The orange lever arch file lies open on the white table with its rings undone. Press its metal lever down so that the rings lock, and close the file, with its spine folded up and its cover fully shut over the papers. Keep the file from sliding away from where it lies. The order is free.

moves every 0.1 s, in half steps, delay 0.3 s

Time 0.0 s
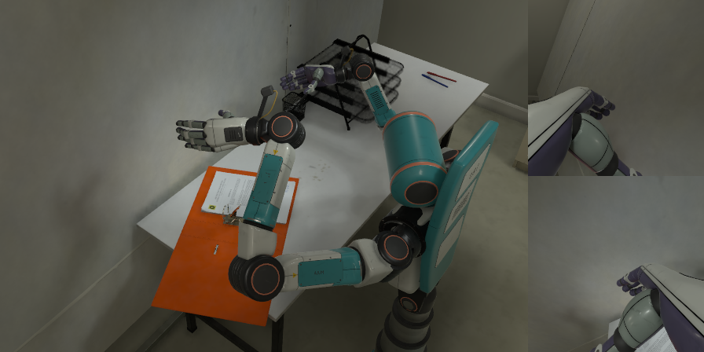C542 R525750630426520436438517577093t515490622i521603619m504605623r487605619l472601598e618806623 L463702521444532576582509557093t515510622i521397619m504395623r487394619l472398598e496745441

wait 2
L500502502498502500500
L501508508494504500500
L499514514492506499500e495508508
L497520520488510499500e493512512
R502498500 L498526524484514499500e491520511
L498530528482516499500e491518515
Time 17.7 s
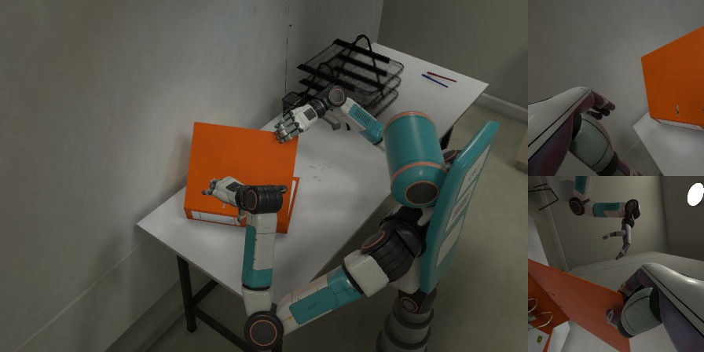C542 R516791615423563487473450418000t515541622i521555621m505554623r487553619l472552607e621813619 L475779529477594525563534430093t515510622i521397619m504395623r487394620l472398598e501808451

R512588557478506493500
R509588546481506491500
R506584536483504491500
R504572524487504491500e488498499
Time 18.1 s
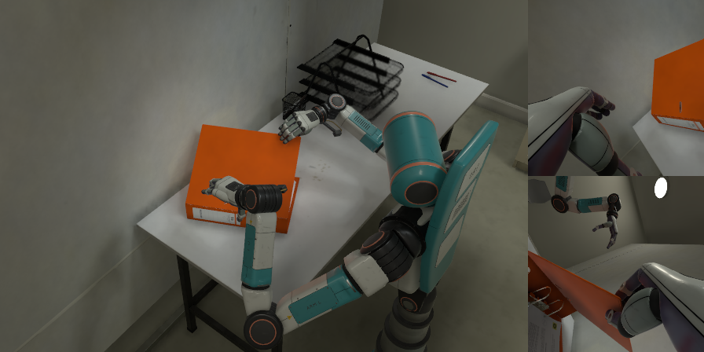C542 R520808632422558476470432433000t515541622i521555621m505554623r487553618l472552607e622818616 L475779530477594525563534430093t515510622i521397619m504395623r487394620l472398598e501808451

R503560516491504491500e494498500
R503540510497502492500t499515494i500492498m500495498r500501500
R500524506501502492500
hold
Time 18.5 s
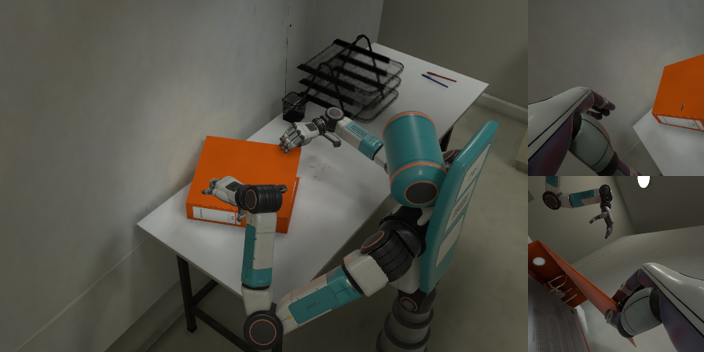C542 R521826640424558470465425444000t516540622i521556621m505554623r487553618l472552607e619819614 L475779529477594525563534430093t515510622i521397619m504395623r487394620l472398598e501808451

hold
hold
R500516504505502490500
R500534506505500486500t498513495i500493498m500496498
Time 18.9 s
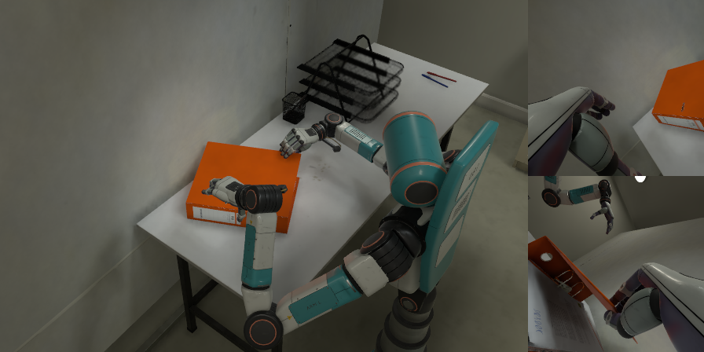C542 R522832642426559469462425446003t516539622i521557622m504555623r487554618l472552607e618819614 L475779529477594525563534430093t515510622i521397619m504395623r487394620l472398598e501808451

R500544506503500486500t499505498i500497499m500498499
R500544504501502486500t500502500i500499500m500499500
R506538508503500482500t500503499i500499500m500500499r500501500l500501500
R511532511509498477500t501504499i500499500r500502500l500502500
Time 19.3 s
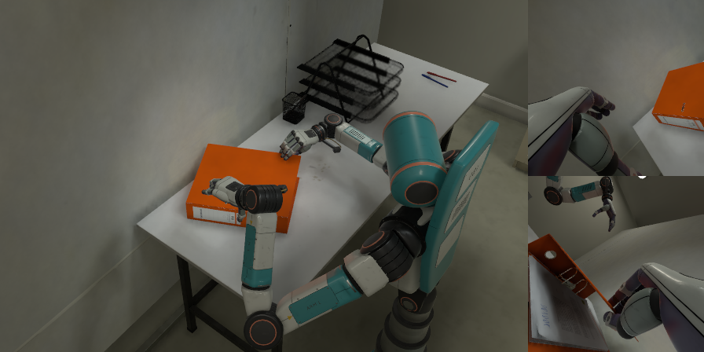C542 R522835642428562470460426445006t516536623i521558622m504556623r487554618l472552607e617819614 L475779529477594525563534430093t515510622i521397619m504395623r487394620l472398598e501808451

R509530511514494473500i500498500m500500499r500502500
R507528512518494469500t501501499i500499500m500501500r500504500l500504501
R505522512518492465500t500497498i500502500m501506499r500507500l500508501
R503518508518490465500t499493498i500507500m501510499r500510501l499513501
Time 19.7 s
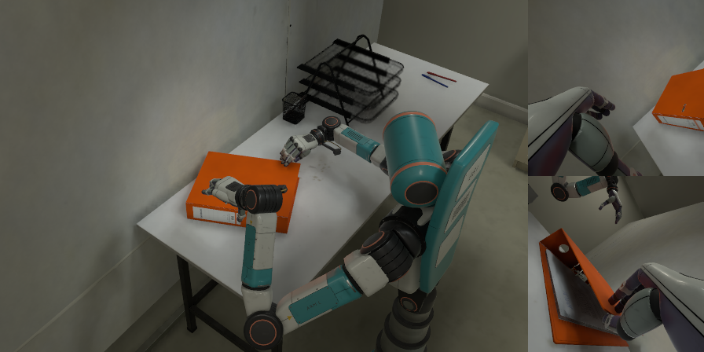C542 R523844644435570470452432444012t515534624i521562623m504559624r487555618l472553607e615817615 L475779529477594525563534430093t515510622i521397619m504395623r487394620l472398598e501808451

R498516504518490465500i500508500m500507500r500509501l500510500
R496516500518492465500t499496500i500507499l501505500
R494514496516494467500l501505500
R494514494514494471500
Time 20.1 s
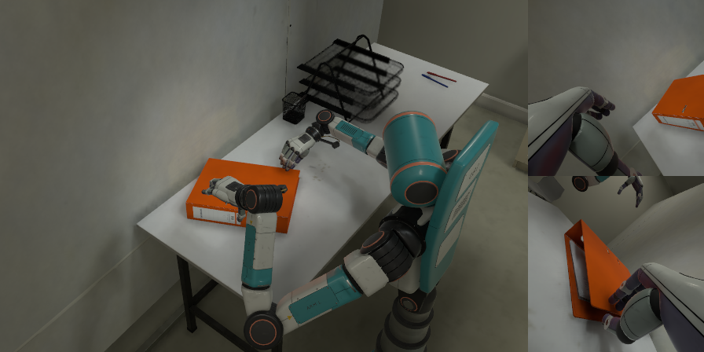C542 R525850646457587476442453434019t516531622i521566623m505565623r487562619l472561608e611810618 L475779529477594525563534430093t515510622i521397619m504395623r487394620l472398598e501808451

R496512496509496479500i500499499
R498510498503498488500i500498500l500501500
R500510498
R502508496500498498500i500497500 L502498498
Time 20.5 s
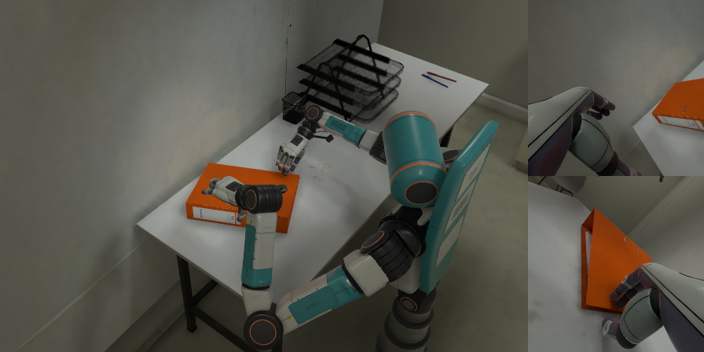C542 R525854646480597486437476426028t515527622i521572622m504568623r487568619l472569608e604804619 L475779529477594525563534430093t515510622i521397619m504395623r487394620l472398598e501808451

Ri500497501
R498508498t502499501
hold
Ri500498500
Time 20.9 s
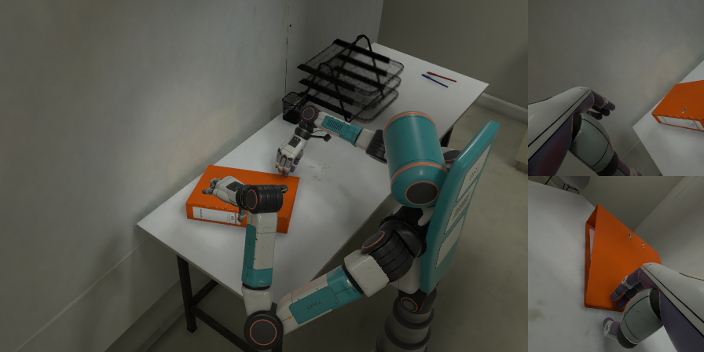C542 R525855646486598487437481425026t514528622i521571622m504568623r487568619l472570608e601802618 L475779529477594526563534430093t515510622i521397619m504395623r487394620l472398598e501808451

R500506498t501498500i499500500m500501500r500502500l500502500
R502490498t501494500i500504500m500505500r500506500l500505500
R502468500500502500500t501490500i500510500m500508500r500509500l500508499
R504438506500506502500t500489500i500512500m500510500r500510500l500509499
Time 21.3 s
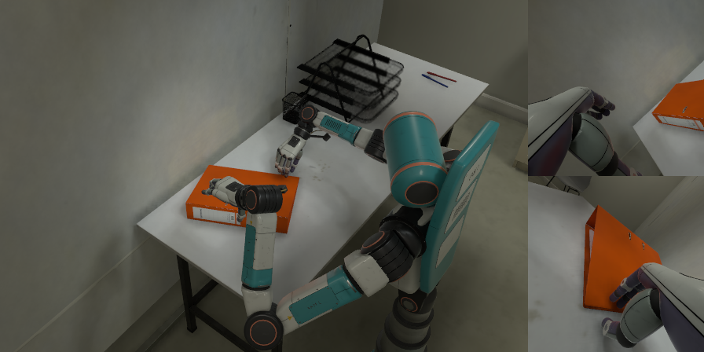C542 R525855646486598486437481425026t515527622i521569623m504568623r487568619l472570608e600802618 L475779529477594525563534430093t515510622i521397619m504395623r487394620l472398598e501808451

R509418509500512502500t499490500i500511500m500511500r500510500l500509498e544490523 L502498500
R515408513500518500500t499490500i500510500m500511500r500511500l500509498e552486527
R517404517498522500500t499490500i500510499m500511500r500511500l500508498
R519412517494522504500t500489500i500510499m500511500r500511500l500508497
